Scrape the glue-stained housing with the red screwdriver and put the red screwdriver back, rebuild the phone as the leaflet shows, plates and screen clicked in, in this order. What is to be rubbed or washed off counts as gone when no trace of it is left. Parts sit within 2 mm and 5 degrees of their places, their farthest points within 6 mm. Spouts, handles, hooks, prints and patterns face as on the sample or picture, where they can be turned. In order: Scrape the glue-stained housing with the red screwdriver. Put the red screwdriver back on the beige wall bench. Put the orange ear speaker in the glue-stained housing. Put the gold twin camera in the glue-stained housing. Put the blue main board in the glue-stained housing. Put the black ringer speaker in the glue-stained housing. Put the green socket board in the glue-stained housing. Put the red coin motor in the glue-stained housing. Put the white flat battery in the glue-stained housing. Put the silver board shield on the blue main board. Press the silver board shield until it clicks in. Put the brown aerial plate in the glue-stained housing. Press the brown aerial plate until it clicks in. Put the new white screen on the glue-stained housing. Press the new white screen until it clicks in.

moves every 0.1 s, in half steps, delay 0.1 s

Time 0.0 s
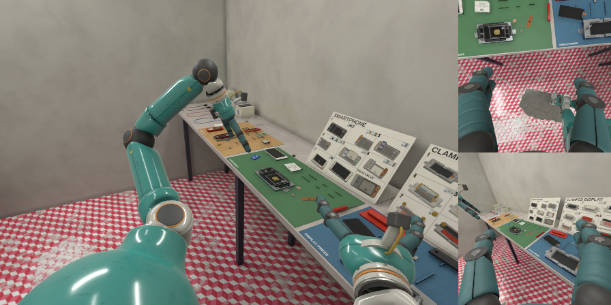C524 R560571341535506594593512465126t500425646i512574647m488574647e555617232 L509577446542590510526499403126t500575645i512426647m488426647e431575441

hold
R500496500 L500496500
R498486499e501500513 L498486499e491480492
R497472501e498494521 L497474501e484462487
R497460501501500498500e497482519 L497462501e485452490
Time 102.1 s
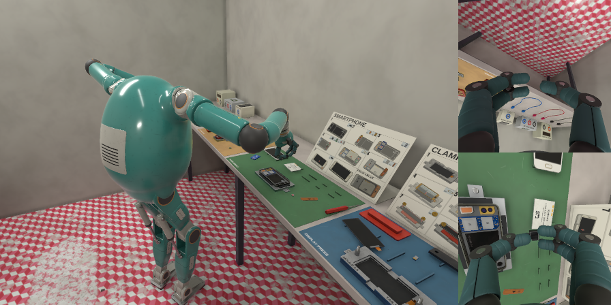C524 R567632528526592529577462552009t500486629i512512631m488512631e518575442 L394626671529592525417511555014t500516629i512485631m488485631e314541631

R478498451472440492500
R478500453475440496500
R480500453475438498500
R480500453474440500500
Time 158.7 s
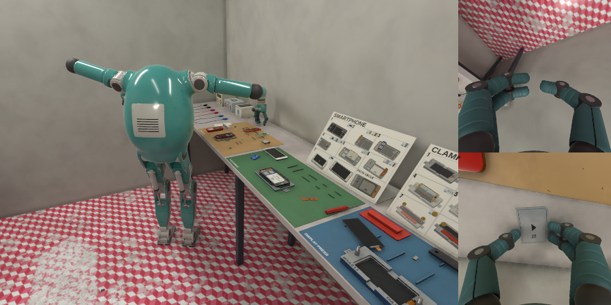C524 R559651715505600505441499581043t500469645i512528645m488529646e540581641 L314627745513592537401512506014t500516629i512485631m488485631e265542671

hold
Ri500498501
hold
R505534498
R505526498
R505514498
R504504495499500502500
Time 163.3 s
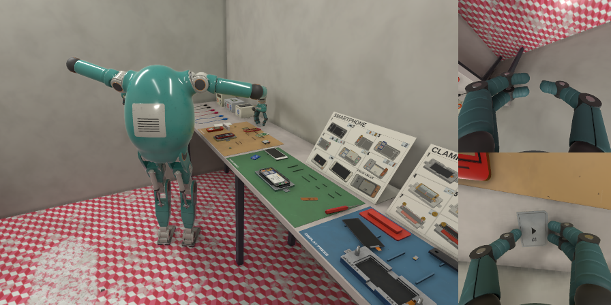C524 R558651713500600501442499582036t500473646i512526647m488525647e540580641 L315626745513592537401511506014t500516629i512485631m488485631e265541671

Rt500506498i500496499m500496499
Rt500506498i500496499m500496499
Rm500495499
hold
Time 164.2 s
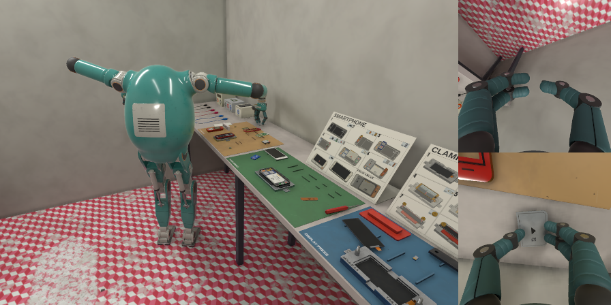C524 R558645713502600507442495581031t500476645i512523647m488523646e541577638 L315626745513592537401511506014t500516629i512485631m488485631e265541671

R493444495531500490500e501468428
R503452497538500489500e494500419
R510464495533500491500
R510476497522500493500
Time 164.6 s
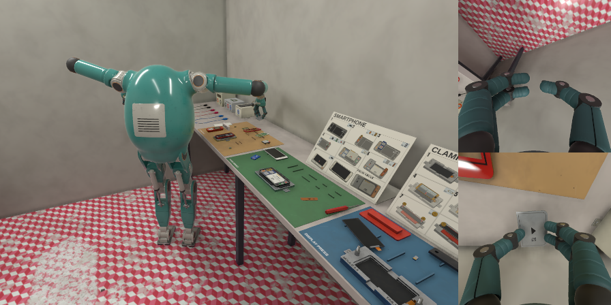C524 R557636713508595529441481578031t500476645i512523647m488523646e540573622 L315626745513592537401511506014t500516629i512485631m488485631e265541671

R504486500510500495500
hold
hold
hold
B499499497
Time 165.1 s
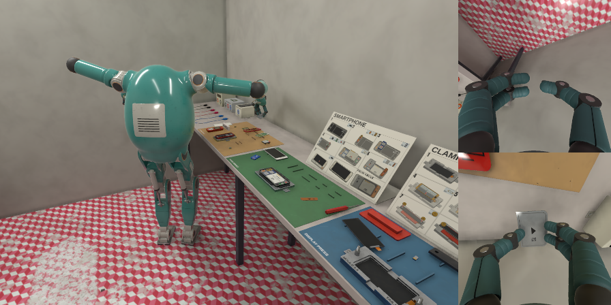C524 R558634713510594533440479577031t500476645i512523647m488523646e539573620 L315626745513592537401511506014t500516629i512485631m488485631e265541671

B494496487
B486492472
R503500497502500501500 B477489456
B470485443
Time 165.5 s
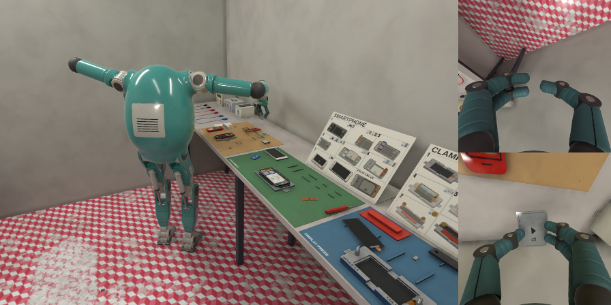C524 R564634701512594532445479581031t500476645i512523647m488523646e540574603 L323626746515592536401511512014t500516629i512485631m488485631e270541675

B466483434
B465482431
B466483434
R498500502 B469485440
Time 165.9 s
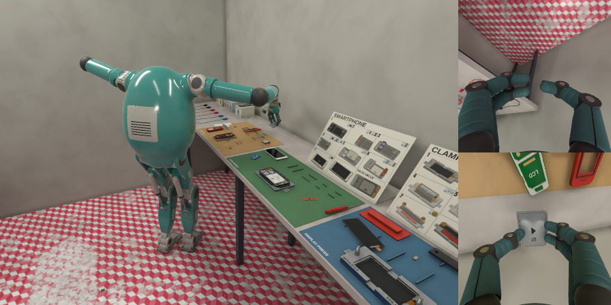C524 R579634645519594530464478591031t500476645i512523647m488523646e535574560 L354626742522592532406511533014t500516629i512485631m488485631e286541684

B474488449
B482491463
B491495480
B496497491
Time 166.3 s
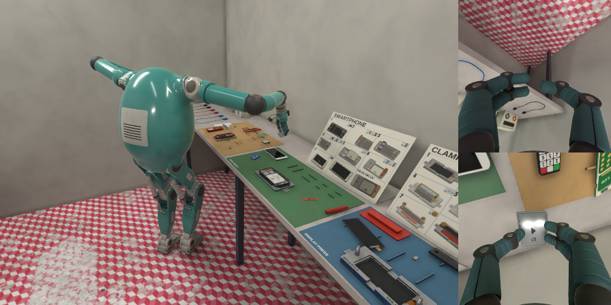C524 R582634614522593528475478594031t500476645i512523647m488523646e528574536 L370626737526592529411511544014t500516629i512485631m488485631e295541689

B495493486
B490486470
B484478453
B479473441
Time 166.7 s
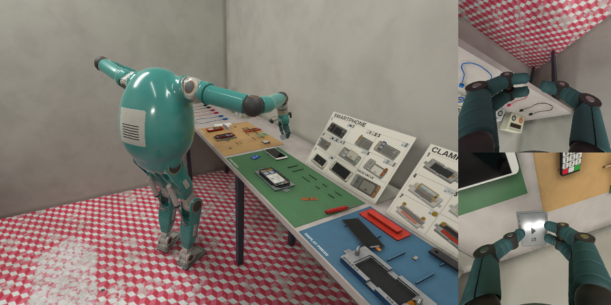C524 R584634601524594526481479596031t500476645i512523647m488523646e525574520 L380627736528592527414512549014t500516629i512485631m488485631e305541691

B475470434
B474469431
B476471435
B479474441
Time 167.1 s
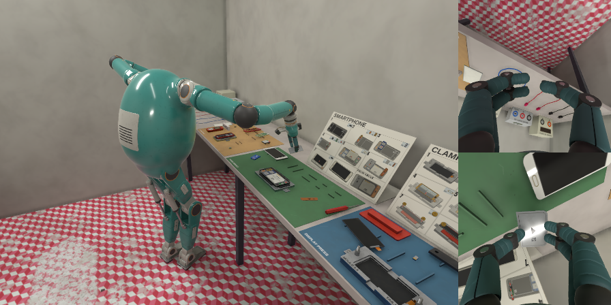C524 R584634543529594520502478598030t500476645i512523647m488523646e511574482 L415626721533592521427511567014t500516629i512485631m488485631e329541694

B483479452
B488486468
B494493484
hold
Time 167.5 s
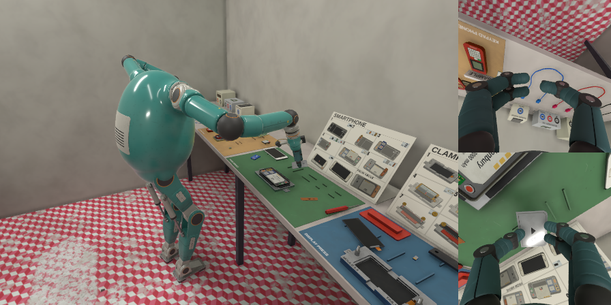C524 R579634516531593517512478597030t500476645i512523647m488523646e500574464 L430626710535592517434511574014t500516629i512485631m488485631e342541694

hold
hold
hold
hold
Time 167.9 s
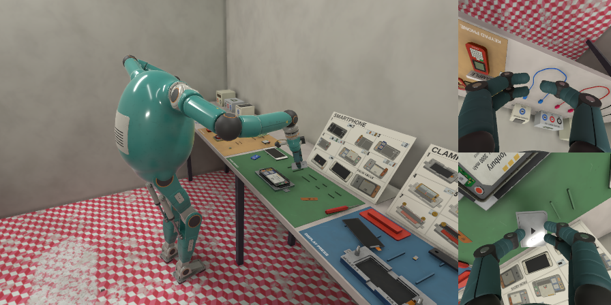C524 R580634518531594517512479597030t500476645i512523647m488523646e500574464 L430626712535592517434511574014t500516629i512485631m488485631e342541694

hold
hold
R495494502498498501500
R485488505497492499500
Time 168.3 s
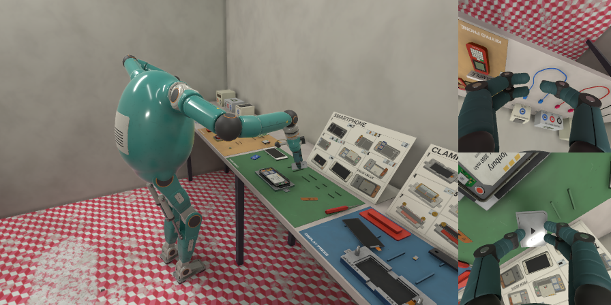C524 R579634518531594516512479597029t500476645i512523647m488523646e500573464 L430626711535592517434511574014t500516629i512485631m488485631e342541694

R461488511493480499500
R438494517489470500500
R420496523485462505500
R411498527483456510500
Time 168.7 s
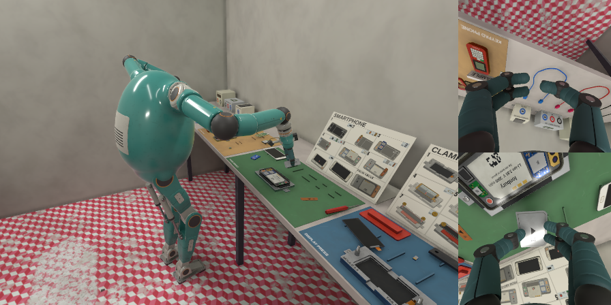C524 R567632521527595515492487599029t500476645i512523646m488523646e496571461 L430626711535592517434511574014t500516629i512485631m488485631e342541694

R414500528479456521500
R424504526476460530500
R444522521481468531500
R463542515487478524500
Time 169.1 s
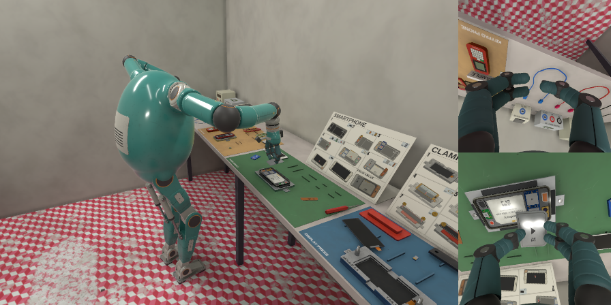C524 R550634526506600504464498593029t500476645i512523646m488523646e502563464 L430626711535592517434511574014t500516629i512485631m488485631e342541694

R481540506493490514500e531474525
R494528501
R499514498
hold
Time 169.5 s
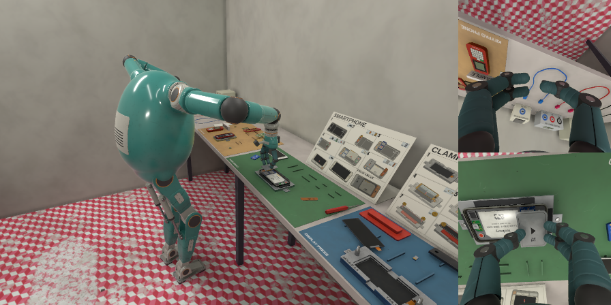C524 R547641527500600501460499592029t500476645i512523646m488523646e506560468 L430626711535592517434511574014t500516629i512485631m488485631e342541694

R500502500
hold
hold
hold
hold
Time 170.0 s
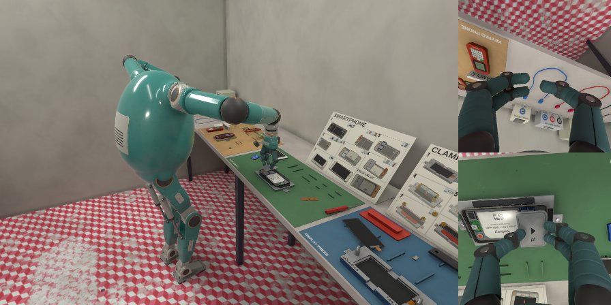C524 R547641527500600502460499592029t500477645i512523646m488522646e506560468 L430626711535592517434511574014t500516629i512485631m488485631e342541694

R500498500
R501498502
hold
hold
hold
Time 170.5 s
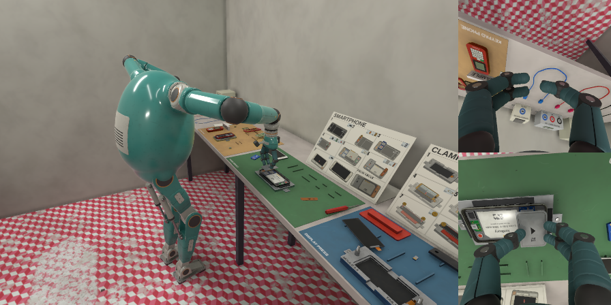C524 R547641527500600502460499592029t500477645i512522646m488522646e506560468 L430626711535592517434511574014t500516629i512485631m488485631e342541694

R499504498
R497510499503498501500t500503500i500497500m500498500
R497518497505498502500t500500502i500499501m500499501
R497514499505500502500t500499501m500501501
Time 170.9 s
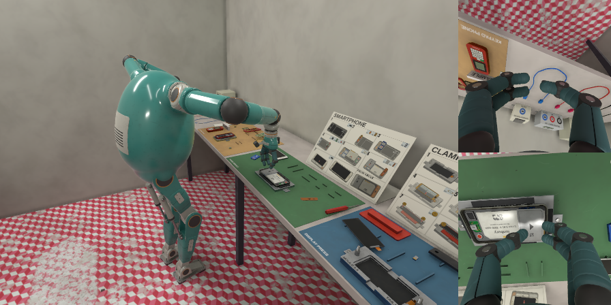C524 R547643527499600503459497591020t500482644i512519646m488518646e505562467 L430626711535592517434511574014t500516629i512485631m488485631e342541694

Rt500498501
Rt500501500i500498500m500499500
R500500500t500501500
R500502500499500498500t500502500
R502504499498502496500t500500501m500500501
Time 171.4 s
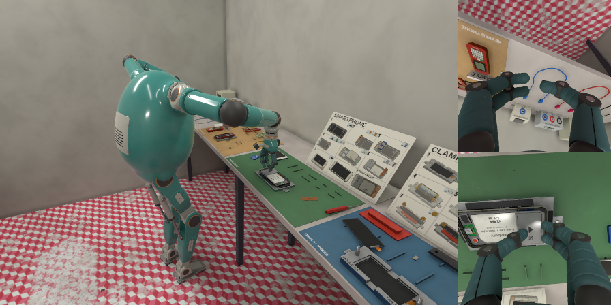C524 R547644527499600505460496591019t500481645i512517647m488518646e505562467 L430626711535592517434511574014t500516629i512485631m488485631e342541694

R505506496497504493500t500501500i500499500m500499500
R506510493496504491500
R504512494497502493500
R502510499m500499500
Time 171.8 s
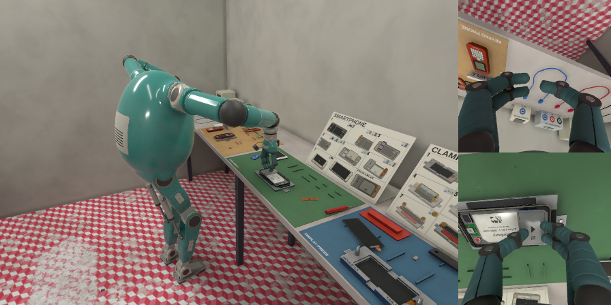C524 R548645526504600502462500592018t500482645i512517647m488518646e504562466 L430626711535592517434511574014t500516629i512485631m488485631e342541694

R501506502499500498500
hold
hold
hold
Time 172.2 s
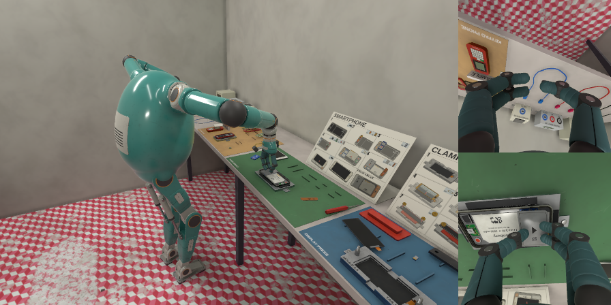C524 R548646526506600502462501592017t500482646i512516647m488517646e505562467 L430626711535592517434511574014t500516629i512485631m488485631e342541694

Rt500501501i500501501m500500501
hold
hold
Ri500502500
hold
hold
Ri500499500
Rt500500499i500499500
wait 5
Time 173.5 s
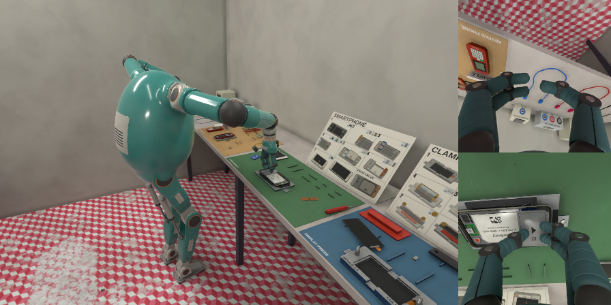C524 R548646526506600502462500592017t500482645i512516646m488516646e505563467 L430626711535592517434511574014t500516629i512485631m488485631e342541694

Ri500501500
hold
hold
hold
Rm500502501
Rt500500501
hold
hold
hold
Rm500502501
hold
hold
Rt500499500
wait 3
Rt500499500
hold
hold
Rm500503501
Rt500499501
Rm500503502
hold
Rt500498501
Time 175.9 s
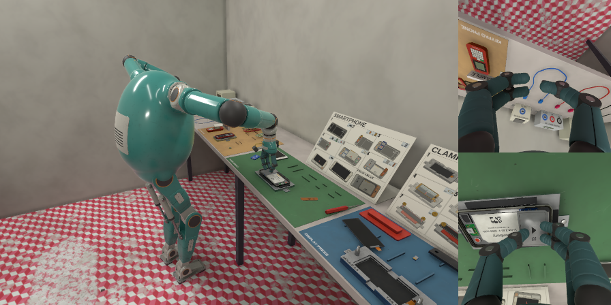C524 R548646526506600502462501592017t500483646i512517646m488516647e505562467 L430626711535592517434511574014t500516629i512485631m488485631e342541694

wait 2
Rm500504501
hold
Rt500498500
hold
R499506498
R496506500
R494504501498498501500m500504502
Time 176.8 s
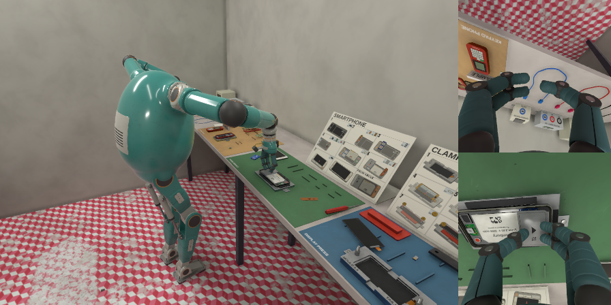C524 R548646526506600502462501592017t500482645i512517646m488516646e504562467 L430626711535592517434511574014t500516629i512485631m488485631e342541694

R492504501
R494504501501498502500m500505502
R494504501501498502500
hold
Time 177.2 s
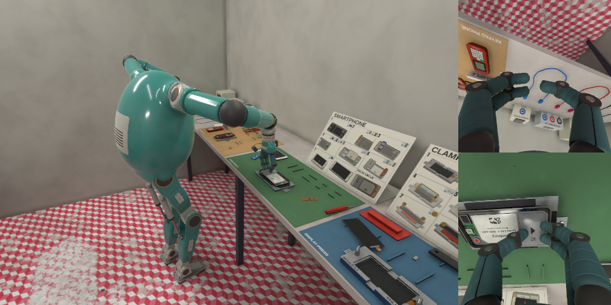C524 R547646526506600502460501592018t500481646i512517646m488516647e504562466 L430626711535592517434511574014t500516629i512485631m488485631e342541694

Rt500500501
Rt500501500
hold
Rt500501500m500505501
hold
Rt500501500
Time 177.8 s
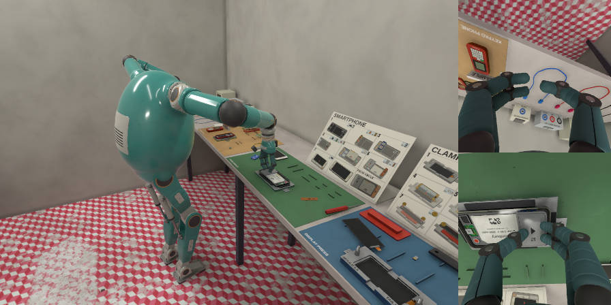C524 R547646526506600502460501592018t500482646i512517646m488517647e504562466 L430626711535592517434511574014t500516629i512485631m488485631e342541694

hold
hold
hold
hold
hold
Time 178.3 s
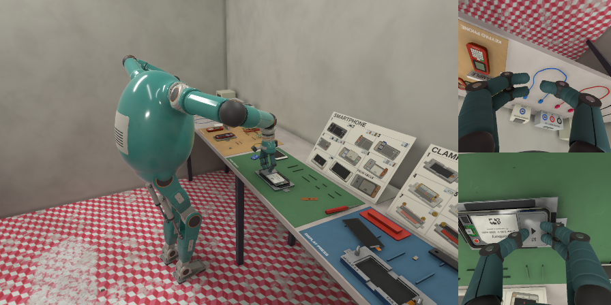C524 R547646526506600502460501592017t500483646i512517646m488518647e504562466 L430626711535592517434511574014t500516629i512485631m488485631e342541694

Rm500503501
hold
Rm500502501
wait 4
Rm500501501
hold
Rt500499500
hold
Rm500501501
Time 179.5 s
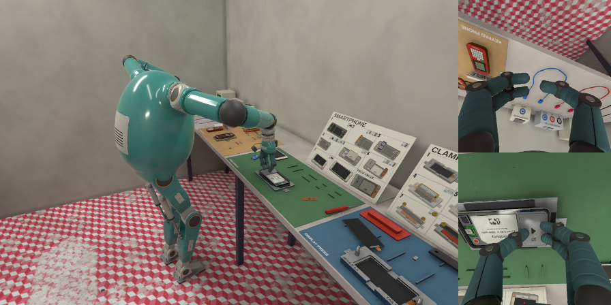C524 R547646526506600502460501592018t500482646i512517646m488517647e504562466 L430626711535592517434511574014t500516629i512485631m488485631e342541694

hold
Rm500501501
hold
hold
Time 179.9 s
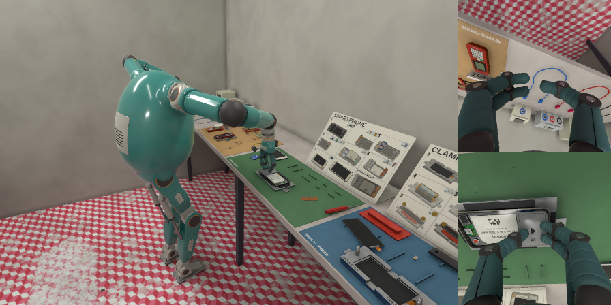C524 R547646526506600502460501592018t500482646i512517646m488517647e504562466 L430626711535592517434511574014t500516629i512485631m488485631e342541694

Rm500501501
hold
hold
Rt500501500
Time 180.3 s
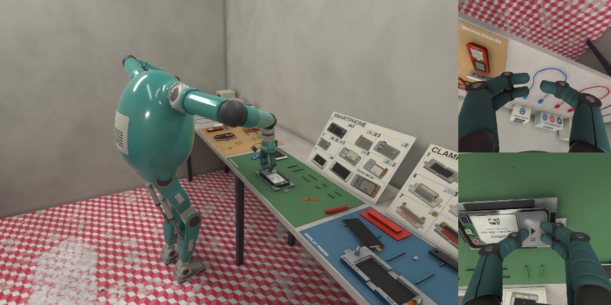C524 R547646526506600502460501592018t500482646i512517646m488517647e504562466 L430626711535592517434511574014t500516629i512485631m488485631e342541694

Rm500500501
hold
hold
hold
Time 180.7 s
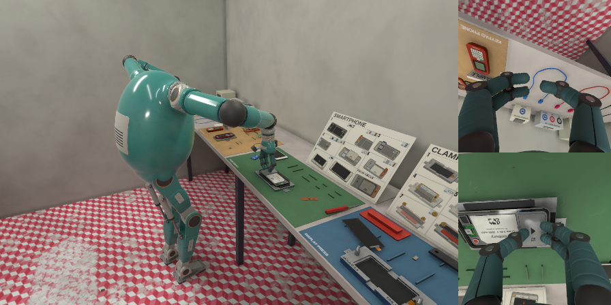C524 R546646527506600502460500592017t500483645i512517646m488516647e504562466 L430626711535592517434511574014t500516629i512485631m488485631e342541694

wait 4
Rm500501500
hold
hold
Rt500499500
hold
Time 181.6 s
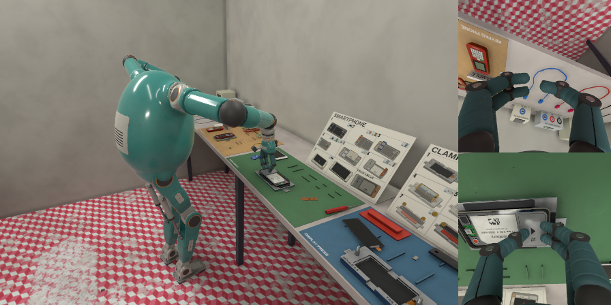C524 R546646526506600502460501592017t500483645i512517646m488516646e504562466 L430626711535592517434511574014t500516629i512485631m488485631e342541694

hold
R499504498
R497504499
R496504500
R494504501498498501500
hold
R497506499
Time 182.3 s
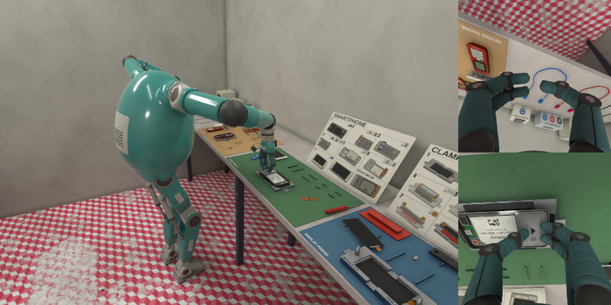C524 R546646527506600501459501591017t500482645i512516646m488516647e505562467 L430626711535592517434511574014t500516629i512485631m488485631e342541694

hold
Ri500501501
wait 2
R499508498499500503500
R499510498498502505500i500502502
R500514500499502507500t500501501
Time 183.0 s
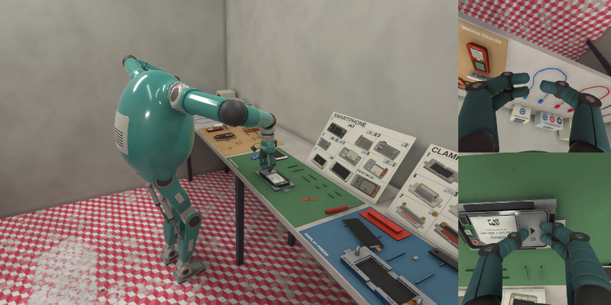C524 R546646527504600500460501592017t500482645i512516646m488516647e505562467 L430626711535592517434511574014t500516629i512485631m488485631e342541694

R502516499499502507500
hold
R499516498t500501500
Ri500503501
